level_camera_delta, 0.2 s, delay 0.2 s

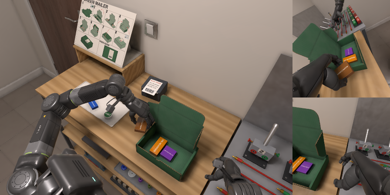R 252 745 326, -39 87 31, 67 4 74, 52, tips 15 13 124, 24 81 125, 6 80 125, -10 40 66, -21 39 60. L -27 743 543, 0 100 0, -95 0 30, 45, tips 15 -24 124, 24 -84 125, 6 -83 125, -10 -42 56, -22 -42 51. Base. Camera 1686, 0 73 69, 100 0 0

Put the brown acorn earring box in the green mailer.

R500500500500500500501t500500500i500500500m501500500r500500500l501500500 L578514453500533500485t503480494i499511499m499510498r500500500l501501500 B500500500
